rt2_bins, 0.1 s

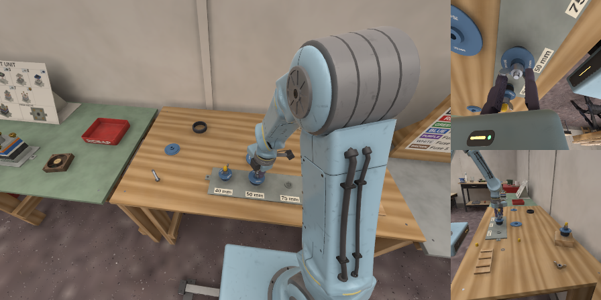R 408 114 85, -1 1 -100, -85 -53 0, 32. Base. Camera 17 193 653, 65 8 -76, 12 -99 0

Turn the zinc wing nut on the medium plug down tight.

0 127 130 128 128 128 86 142 128 128 128
